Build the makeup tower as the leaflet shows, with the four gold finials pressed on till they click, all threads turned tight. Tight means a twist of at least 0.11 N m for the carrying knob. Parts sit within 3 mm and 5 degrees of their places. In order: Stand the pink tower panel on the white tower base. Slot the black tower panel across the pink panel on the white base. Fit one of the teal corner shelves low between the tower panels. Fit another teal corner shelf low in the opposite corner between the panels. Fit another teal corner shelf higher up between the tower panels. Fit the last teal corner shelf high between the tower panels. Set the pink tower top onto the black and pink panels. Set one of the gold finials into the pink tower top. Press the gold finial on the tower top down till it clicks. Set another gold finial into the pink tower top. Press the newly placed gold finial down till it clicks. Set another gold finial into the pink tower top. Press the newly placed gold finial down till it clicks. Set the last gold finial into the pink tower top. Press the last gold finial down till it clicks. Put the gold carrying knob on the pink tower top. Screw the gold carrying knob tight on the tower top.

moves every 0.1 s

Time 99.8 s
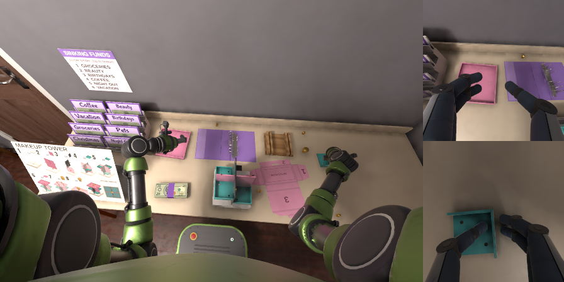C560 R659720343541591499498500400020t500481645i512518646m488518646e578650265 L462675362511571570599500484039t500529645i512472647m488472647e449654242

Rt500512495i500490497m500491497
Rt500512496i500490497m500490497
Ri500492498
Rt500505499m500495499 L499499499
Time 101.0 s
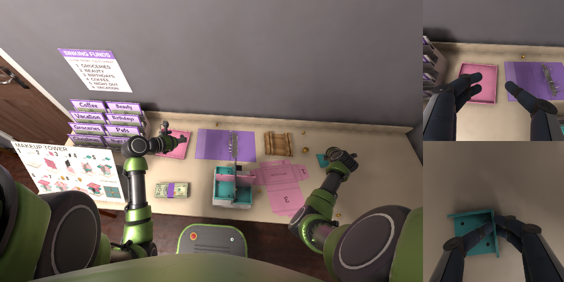C560 R659720343541591499498500400000t500492642i512508645m488510645e578650265 L462675362511571570599500484039t500529645i512472647m488472647e449654242

R498477500
R488465507500495499500
R471461516499488499500
R452465525499480499500
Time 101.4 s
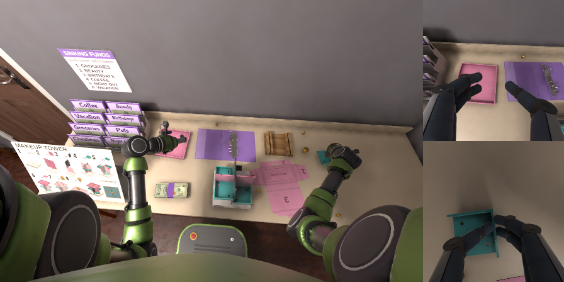C560 R655712345541591501503500400000t500492642i512508645m488509645e575651263 L462675362511571570599500484039t500529645i512472647m488472647e449654242

R439471529499475500500
R432474527500472500500
R427476520500471500500
R425476511500470500500
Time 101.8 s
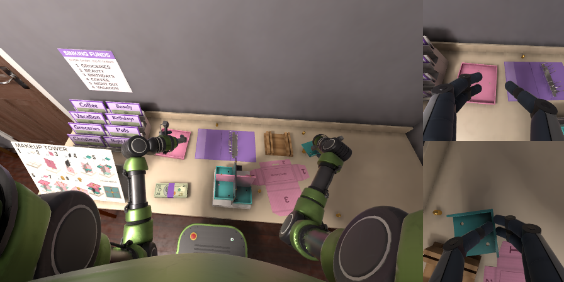C560 R635702355540591512532499405000t500492642i512508645m488509645e569653260 L462675362511571570599500484039t500529645i512472647m488472647e449654242

R423476503500470500500
R423476497500470500500
R423477493500470500500
R423477489500471500500
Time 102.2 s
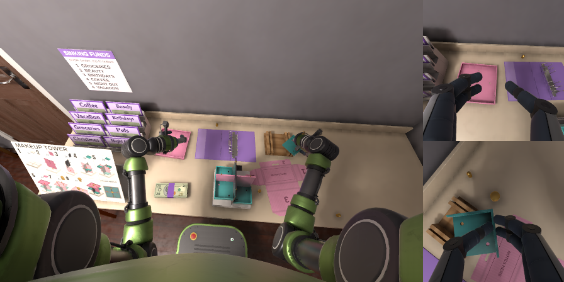C560 R609695356534591525562498421000t500492642i512508645m488509645e562654252 L462675362511571570599500484039t500529645i512472647m488472647e450654242

R424477485499471500500
R425477480499470500500
R427478475499470501500
R430479468500470501500
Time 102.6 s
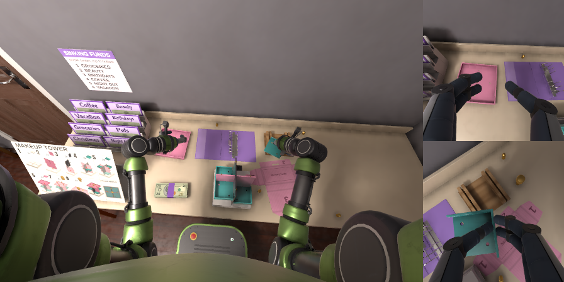C560 R584687351525591534584497446000t500492642i512508645m488509645e558655242 L462675362511571570599500484039t500529645i512472647m488472647e450654242

R433480462500471501500
R436483457500472500500
R440487455500474500500
R447495459500480500500
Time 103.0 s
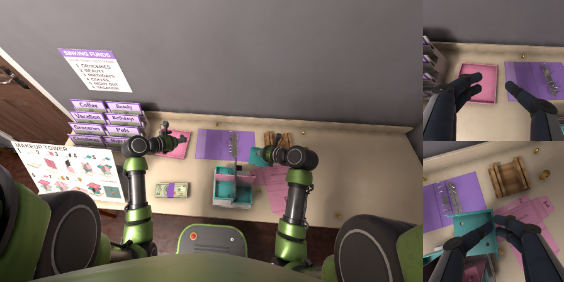C560 R562681338513591540597497475000t500492642i512508645m488509645e555654230 L462675362511571570599500484039t500529645i512472647m488472647e450654242

R458505466500487501500
R472510476
R485508486
hold
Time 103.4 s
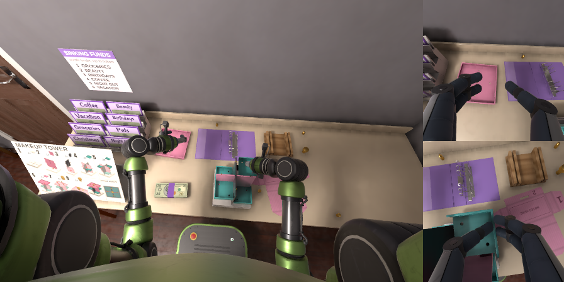C560 R551683329509591542599497486000t500492642i512508645m488509645e556652220 L462675362511571570599500484039t500529645i512472647m488472647e450654243

hold
hold
R500500499
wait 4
R499500498
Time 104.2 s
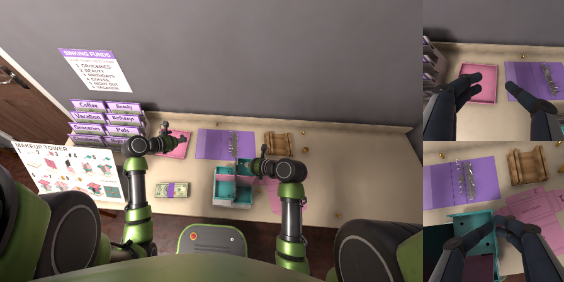C560 R551684329508591541599497486000t500492642i512508645m488509645e556651219 L462675362511571570599500484039t500529645i512472647m488472647e450654242

R497501496
R496501494499500500500
R496502494
R496502494
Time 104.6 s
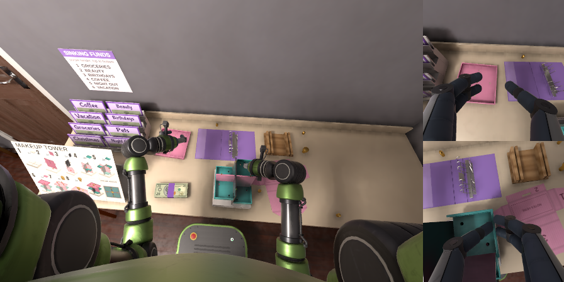C560 R549684328508591541599497486000t500492642i512508645m488509645e556651218 L462675362511571570599500484039t500529645i512472647m488472647e450654242

R496502494500499501500
R497503495
R498504496
R499506498t500509496
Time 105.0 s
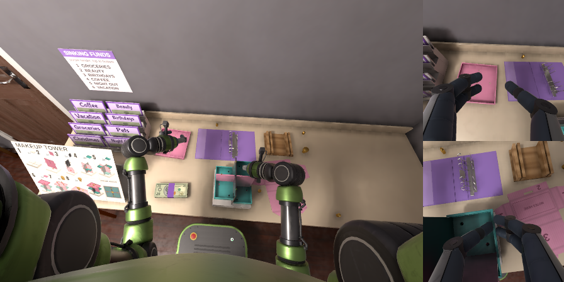C560 R549686326507591541599498487000t500492642i512508645m488509645e557651217 L462675362511571570599500484039t500529645i512472647m488472647e450654242

R499506498
R500506499
R500506499
R500507499
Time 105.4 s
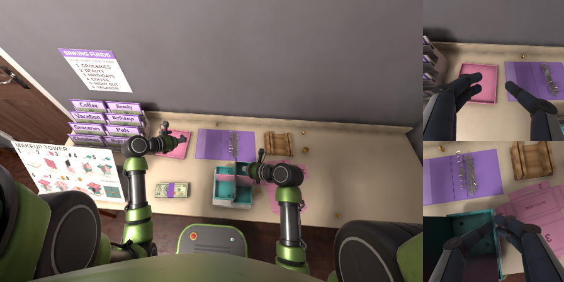C560 R548688326507591541599498487000t500493642i512508645m488509645e557651216 L462675362511571570599500484039t500529645i512472647m488472647e450654242

R500506499
R500504499
hold
hold
